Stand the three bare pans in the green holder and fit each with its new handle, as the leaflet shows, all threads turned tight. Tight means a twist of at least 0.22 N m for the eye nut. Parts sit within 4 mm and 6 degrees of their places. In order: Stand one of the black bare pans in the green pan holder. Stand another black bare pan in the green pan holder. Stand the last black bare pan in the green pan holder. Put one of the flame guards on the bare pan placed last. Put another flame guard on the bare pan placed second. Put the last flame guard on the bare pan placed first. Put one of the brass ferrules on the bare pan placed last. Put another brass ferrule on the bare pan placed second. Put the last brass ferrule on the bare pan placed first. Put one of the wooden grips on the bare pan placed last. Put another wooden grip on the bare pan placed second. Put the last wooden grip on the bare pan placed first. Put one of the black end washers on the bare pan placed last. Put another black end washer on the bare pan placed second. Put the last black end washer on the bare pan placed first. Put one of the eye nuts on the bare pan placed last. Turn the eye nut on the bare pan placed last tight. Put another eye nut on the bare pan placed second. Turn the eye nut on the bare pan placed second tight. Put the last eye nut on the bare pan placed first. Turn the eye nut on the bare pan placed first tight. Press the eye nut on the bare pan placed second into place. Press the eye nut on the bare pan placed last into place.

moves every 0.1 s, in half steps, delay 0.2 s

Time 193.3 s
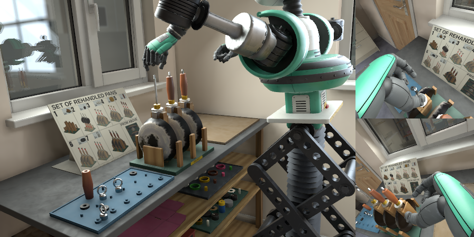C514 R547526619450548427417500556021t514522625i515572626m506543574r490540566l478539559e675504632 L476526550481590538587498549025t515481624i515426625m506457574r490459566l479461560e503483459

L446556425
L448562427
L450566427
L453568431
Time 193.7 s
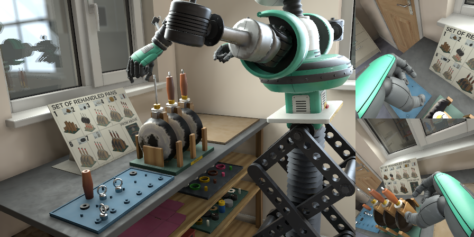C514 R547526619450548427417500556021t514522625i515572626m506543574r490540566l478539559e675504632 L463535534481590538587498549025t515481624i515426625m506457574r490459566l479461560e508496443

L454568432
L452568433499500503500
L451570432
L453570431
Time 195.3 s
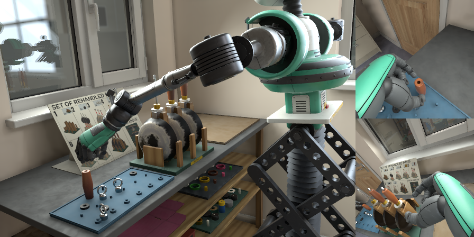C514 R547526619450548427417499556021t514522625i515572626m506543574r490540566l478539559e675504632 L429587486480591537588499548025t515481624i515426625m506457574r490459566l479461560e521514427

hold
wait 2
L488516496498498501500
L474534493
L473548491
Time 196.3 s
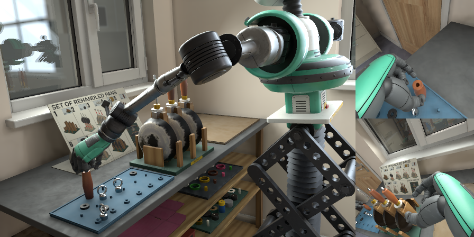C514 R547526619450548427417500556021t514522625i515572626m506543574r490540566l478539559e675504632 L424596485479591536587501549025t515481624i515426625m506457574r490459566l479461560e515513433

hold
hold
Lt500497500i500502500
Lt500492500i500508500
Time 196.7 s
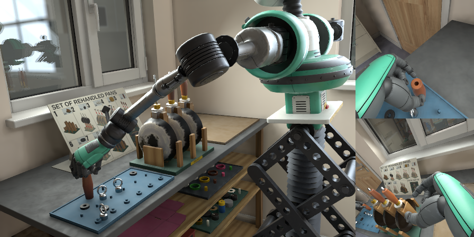C514 R547526619450548427417499556021t514522625i515572626m506543574r490540566l478539559e675505632 L423599485478591536587501549025t515481624i515426625m506457574r490459566l479461560e514514433

Lt500488500i500511500
Lt500489500i500512500
Lt500499500i500502500
Lt500494498i501508497m500500498r500500499l500500499
Lt501486495i502515494m500500497r500500497l501500497
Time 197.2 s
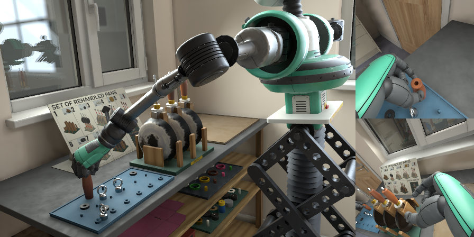C514 R547526619450548427417499556021t514522625i515572626m506543574r490540566l478539559e675505632 L423599485478591536587501549012t515472625i515434626m506457574r490459566l479461560e514514433

Lt502481494i503517494m500500497
Lm500500497r500500497l501499497
Lt502481494i503517495m500500497r500500497l501500497
Lm500500497l500500498
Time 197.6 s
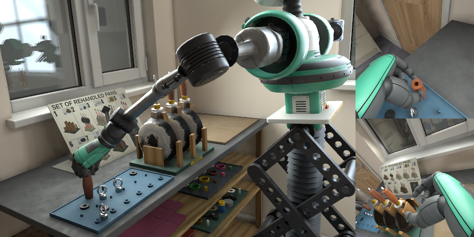C514 R547526619450548427417500556021t514522625i515572626m506543574r490540566l478539559e675505632 L423599485478591536587501549010t515472624i515436624m506457572r490460563l479461557e514514433

Lm500500497r500500497l500500498
hold
L500496500i502518494m500500497r500499497l500499498
L501482502
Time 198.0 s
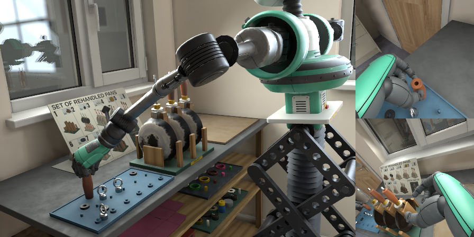C514 R547526619450548427417499556021t514522625i515572626m506543574r490540566l478539559e675505632 L423599485478591536587501549010t515471624i516436625m506457568r490460560l479461554e514514433

L503464505m500500497r500499498l500499498
L514440517
L525420531
L536410544m500499499r500499499l500499499
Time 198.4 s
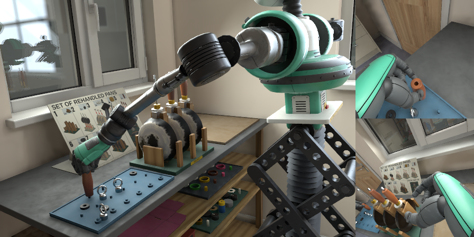C514 R547526619450548427417500556021t514522625i515572626m506543574r490540566l478539559e675505632 L423595485478591536587501549010t515471624i515436625m506456565r490459557l478460552e515514432

L542410554
L545412559
L545414559
L545414559
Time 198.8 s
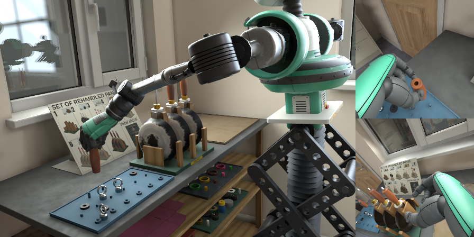C514 R547526619450548427417499556021t514522625i515572626m506543574r490540566l478539559e675505632 L431578494478591536587502549010t515471624i515436625m506456563r490458556l478458551e520513428

L545412559
L546412560
L548412559501500497500
L546412560
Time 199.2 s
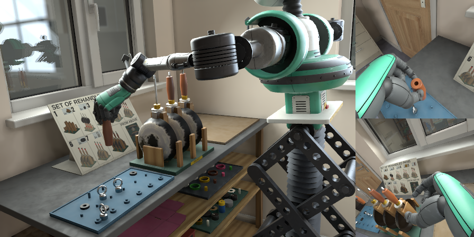C514 R547526619450548427417499556021t514522625i515572626m506543574r490540566l478539559e675505632 L440559505478591536587502549010t515471624i515436625m506456563r490458556l478458551e520512428

L545412559
L545412559
L545412559e467460541
L546412560e467452541
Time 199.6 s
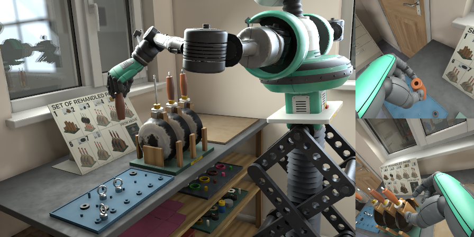C514 R547526619450548427417499556021t514522625i515572626m506543574r490540566l478539559e675505632 L450541517478591536587501550010t516471624i515436625m506456563r490458556l478458551e514508433

L548412559
L549416561
L550420565
L554430568
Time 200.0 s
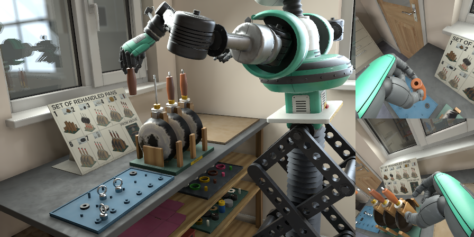C514 R547526619450548427417499556021t514522625i515572626m506543574r490540566l478539559e675504632 L460523529478591536587501550010t516471624i515436625m506456563r490458556l478458551e508499442

L555446569e479450566
L548472559e487458556
L538496547t500482495m500499500r499499500
L522508526
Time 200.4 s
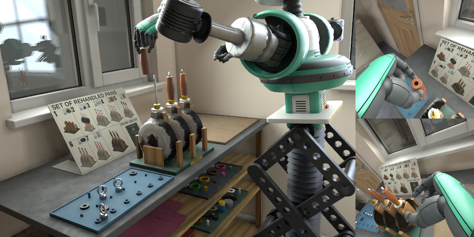C514 R547526619450548427417500556021t514522625i515572626m506543574r490540566l478539559e675504632 L472509543478591536587501550010t516471624i515436625m506456563r490458556l478458551e502488456

L509510511
L501506502
hold
hold
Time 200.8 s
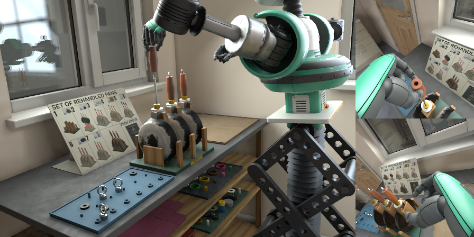C514 R547526619450548427417500556021t514522625i515572626m506543574r490540566l478539559e675504632 L477509550478591536587501550011t515471624i515436625m506455563r490457556l478458551e501485462

hold
L500502500
L499504498502500499500
L499508498
L499510498503500498500
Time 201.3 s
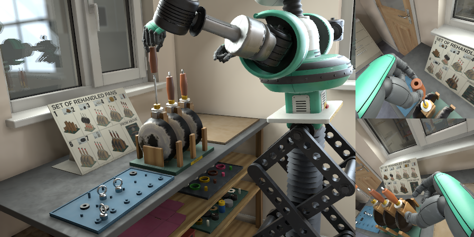C514 R547526619450548427417499556021t514522625i515572626m506543574r490540566l478539559e675504632 L477510550479591536587501549011t515471624i515436625m506455563r489457556l478458551e500485462

L499510498
L499510498
L500508500
L500508500
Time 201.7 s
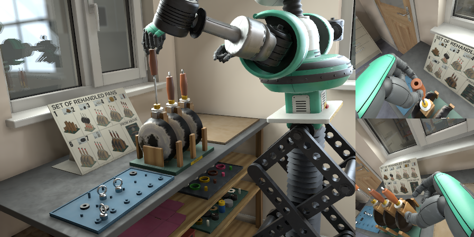C514 R547526619450548427417499556021t514522625i515572626m506543574r490540566l478539559e675504632 L477512549480590538587499549011t515471624i515436625m506455563r489457556l478458551e500487461

L502506499
L502502499
hold
hold
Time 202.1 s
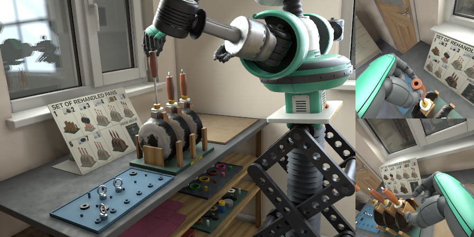C514 R547526619450548427417500556021t514522625i515572626m506543574r490540566l478539559e675504632 L477514549480590538587499549011t515471624i515436625m506455563r489457556l478458551e500487461

hold
L500516500
L500534500
L500556500
L499576503e494524494
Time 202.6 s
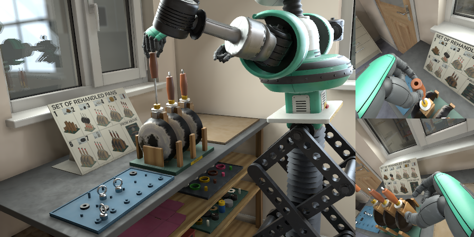C514 R547526619450548427417499556021t514522625i515572626m506543574r490540566l478539559e675504632 L477515549479590538587499550011t515471624i515436625m506455563r489457556l478458551e500488461

L499580503e496520493
L501576502
L503562501t502482494
L502544499
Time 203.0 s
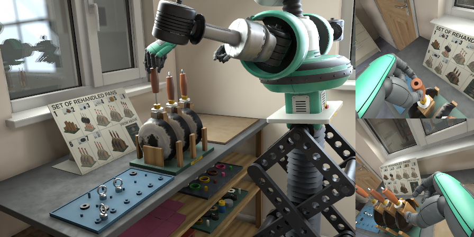C514 R547526619450548427417500556021t514522625i515572626m506543574r490540566l478539559e675505632 L477531550480590538587499549011t514471624i515436625m506455563r489457556l478458551e499492460

L502528499
L500516500t501486496i502514496
L500506500t501495499i501505499
Lt500501500i500499500
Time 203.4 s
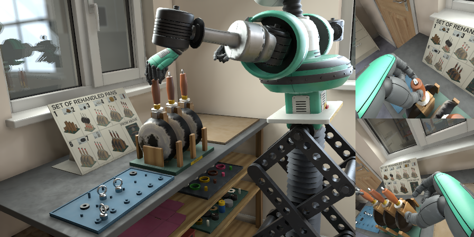C514 R547526619450548427417499556021t514522625i515572626m506543574r490540566l478539559e675505632 L477539550480590538587499549011t514471624i515436625m506455563r489457556l478458551e498496460

Lt500501500i500499500
Lt500502500i500498500
Lt500502500i500498500
Lt500506500i500495500m500501502r500501501l500501501
Lt500507500i500493500m500501505r500502504l501503503
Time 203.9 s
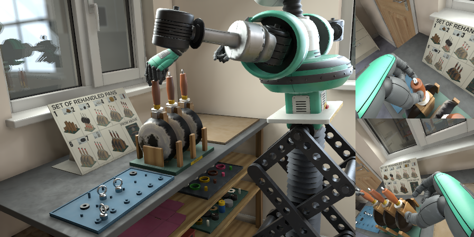C514 R547526619450548427417499556021t514522625i515572626m506543574r490540566l478539559e675505632 L477540550480590538587499549015t515474624i515433625m506455563r489457556l478458551e498496460

Lm500500506l500501504
Lm500500506r500501507l501501503
Lm500500505l501500505
Lm500501505r500500504
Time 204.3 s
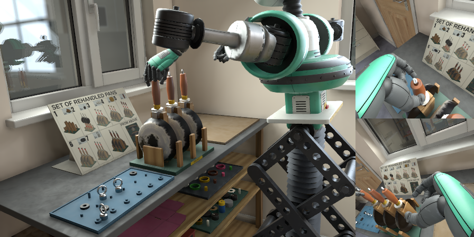C514 R547526619450548427417499556021t514522625i515572626m506543574r490540566l478539559e675505632 L477540550480590538587499549024t514480624i515426625m506455568r490459560l478460554e498496460

Lr500500502l500500504
Ll500500502
Lr500500501
hold
hold
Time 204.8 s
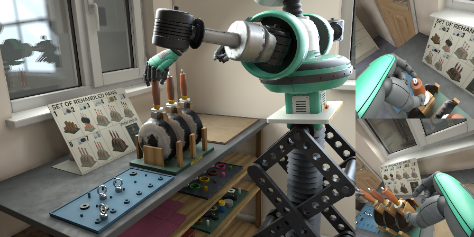C514 R547526619450548427417499556021t514522625i515572626m506543574r490540566l478539559e675505632 L477540550480590538587499549025t514481624i515426625m506456574r490460566l478461559e498496460

L500490500
L500478500
L499460498
L499446498
L500438500e506474498
L500440500
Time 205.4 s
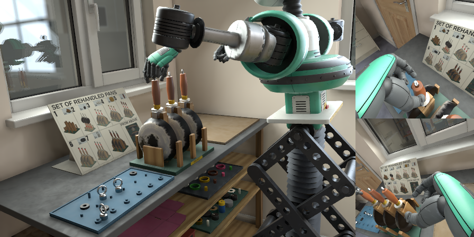C514 R547526619450548427417500556021t514522625i515572626m506543574r490540566l478539559e675505632 L477535550480590538587499549025t514481624i515426625m506456574r490460566l478461559e498495460

L500452500
L502470499
L500484500
hold
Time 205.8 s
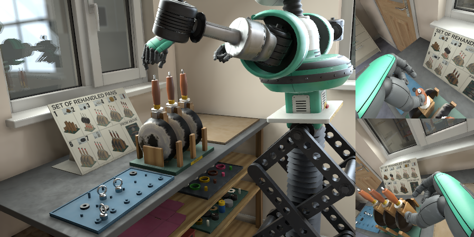C514 R547526619450548427417499556021t514522625i515572626m506543574r490540566l478539559e675504632 L477524550480590538587499549025t514481624i515426625m506456574r490460566l478461559e499490460

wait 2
Lt501501500i500498500
Lt500507501i499491501
Lt500518501i500483501
Lt500526500i500475499
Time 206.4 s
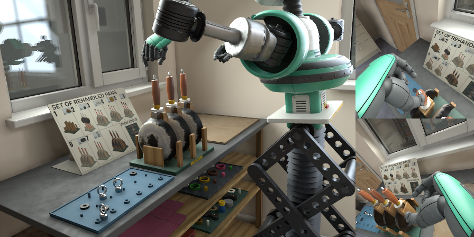C514 R547526619450548427417499556021t514522625i515572626m506543574r490540566l478539559e675504632 L477522550480590538587499549025t515481624i515425625m506456574r490460566l478461559e500490460

Lt501521498i501479497
Lt501514497
hold
Li500496499
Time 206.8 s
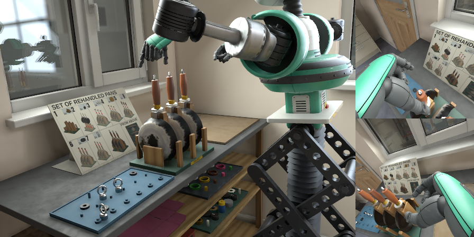C514 R547526619450548427417499556021t514522625i515572626m506543574r490540566l478539559e675504632 L477522550480590538587499549065t515507625i515398625m506456574r490460566l478461559e500490460

hold
L499500498t500494501i500501500
L493508490498506501500t500487502i500508501
L489522479496510498500t500485501i500512501
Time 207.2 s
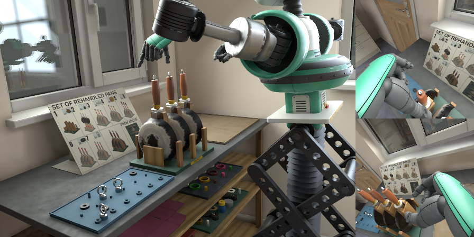C514 R547526619450548427417499556021t514522625i515572626m506543574r490540566l478539559e675504632 L477522550480590538587499549071t516512623i515397625m506456574r490460566l478461559e500490460

L476540459492518495500t500487494
L465558442490528495500t500488488i500504498
L460570431485532495500t500489484i500506490
L458572427485534495500t500490488i500510484
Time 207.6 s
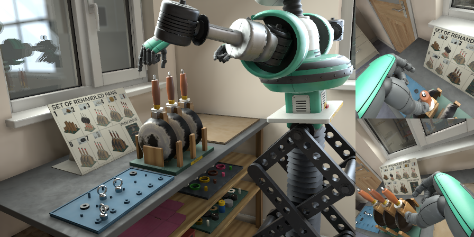C514 R547526619450547427417500556021t514522625i515572626m506543574r490540566l478539559e675504632 L474526545484592536590499543048t516496623i515410627m506456574r490460566l478461559e501494454

L458572427483534496500t500494493i501510484
L459572429484534498500i501509491
L459572429484534498500t500496499i499499501
L459572429483534499500t501492499i500502500m500500499r500500499l501500499
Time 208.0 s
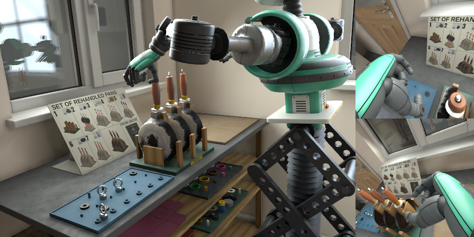C514 R547526619450548427417499556021t514522625i515572626m506543574r490540566l478539559e675504632 L466542530495596528598499520029t516482607i516421611m506456574r490460566l478461559e510505438

L459572429484534501500t500498500i500501498m500500501r501500500l501500500
L459574429485532503500t500500499i500502498m500500499r500500499
L459574429483532504500t500504500i501502499m500500501r500500501
L460572428483534504500t500501500i500503499m500500499
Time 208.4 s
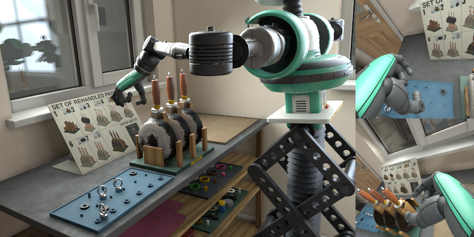C514 R547526619450548427417499556021t514522625i515572626m506543574r490540566l478539559e675504632 L457557515501599517600499495021t517477606i516425609m506456574r490460566l479461559e519511429

L460572428486534504500t500496500i501507498m500500498r500500498l500500498e521512489
L460572428487534506500t500492498i501509497m500500497r500500497e516510492
L459574429492534505500t501501501i500498501m500500501r500500501l500500501e509508496
L460572428495534503500t500504501i499495502r500500502e502504499
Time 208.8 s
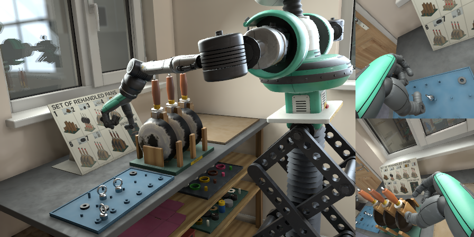C514 R547526619450548427417499556021t514522625i515572626m506543574r490540566l478539559e675504632 L448573500502600505596500471021t516478606i517429607m506456573r490460566l479461559e525513425

L460574428498534501500
L460574428500534500500
L461570430501532502500
L463566431499528503500
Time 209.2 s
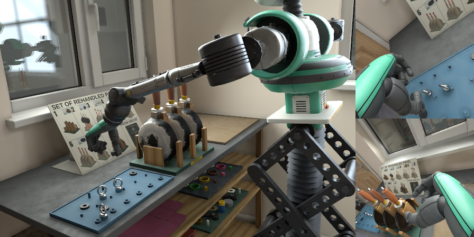C514 R547526619450548427417499556021t514522625i515572626m506543574r490540566l478539559e675505632 L439589485501600500585499448022t517479606i517428608m506456574r490460566l479461560e525514425

L466558444499522503500
L474552460499516503500
L485540477
L496526491501504502500
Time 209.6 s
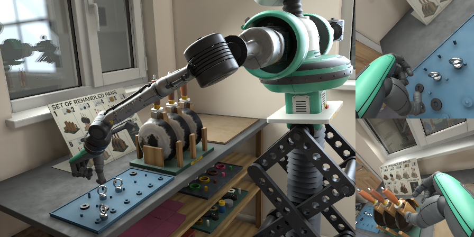C514 R547526619450548427417499556021t514522625i515572626m506543574r490540566l478539559e675505632 L431603471501600500573499432022t516479606i517427608m506456574r490460566l479461560e517514430

L501512497
hold
hold
hold
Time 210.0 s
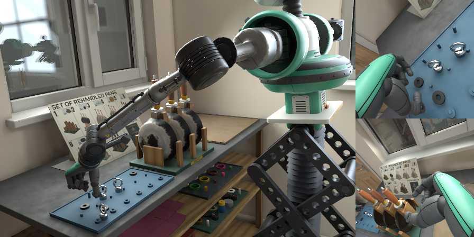C514 R547526619450548427417500556021t514522625i515572626m506543574r490540566l478539559e675505632 L429609468500600500570500429022t516479606i517427608m506456574r490460566l479461560e513516434

hold
hold
Le508508497
hold
L502500499e509510496
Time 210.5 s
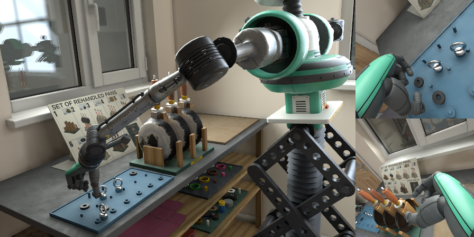C514 R547526619450548427417499556021t514522625i515572626m506543574r490540566l478539559e675505632 L429609468499600500570501429022t516479606i517427608m506456574r490460566l479461560e513516434

Le507510496
hold
Le508508497
hold
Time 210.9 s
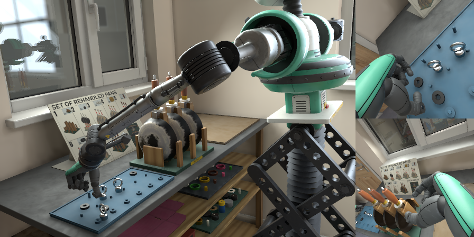C514 R547526619450548427417500556021t514522625i515572626m506543574r490540566l478539559e675504632 L429609468500600500570500429022t516479606i517427608m506456574r490460566l479461560e515518433

Le503512498
hold
Le505512497
hold
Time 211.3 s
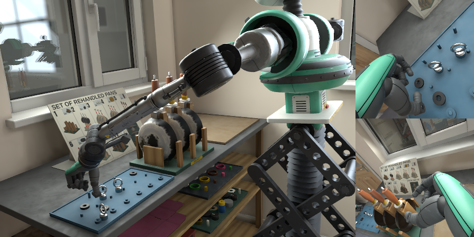C514 R547526619450548427417500556021t514522625i515572626m506543574r490540566l478539559e675504632 L430609468500600500570500429022t516479606i517427608m506456574r490460566l479461560e516520433

Le509514496
hold
Le508516497
L497496502e508520497
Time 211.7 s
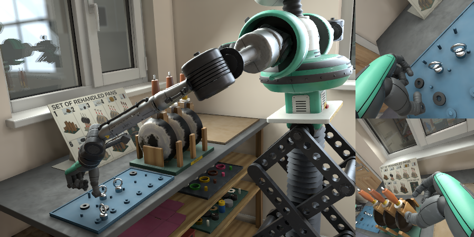C514 R547526619450548427417499556021t514522625i515572626m506543574r490540566l478539559e675504632 L430609468500600500570501429022t516479606i517427608m506456574r490460566l479461560e517522432

Le508522497
L499500503e511524498
Le512528500
L501500502e514536500
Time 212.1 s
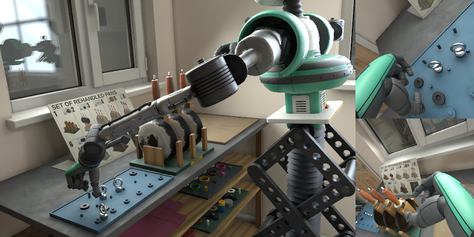C514 R547526619450548427417500556021t514522625i515572626m506543574r490540566l478539559e675504632 L429609468500600500571501429022t516479606i517427608m506456574r490460566l479461560e518526431

Le516540502
Le516546506
Le517550511
Le517556515
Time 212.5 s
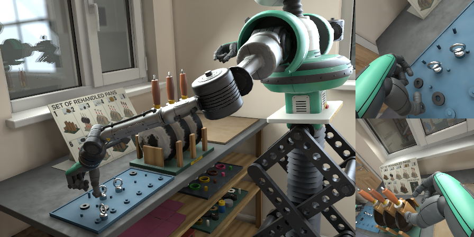C514 R547526619450548427417500556021t514522625i515572626m506543574r490540566l478539559e675505632 L429609468500600501571501429022t516479606i517427608m506456574r490460566l479461560e521533431

Le516556521
hold
hold
hold
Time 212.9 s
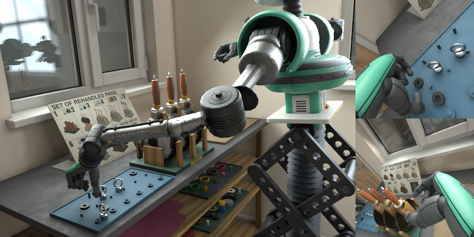C514 R547526619450548427417499556021t514522625i515572626m506543574r490540566l478539559e675504632 L429609468500600501571501429022t516479606i517427608m506456574r490460566l479461560e525544434

hold
L492510503
L482524505498500501500
L473540506
L470548505
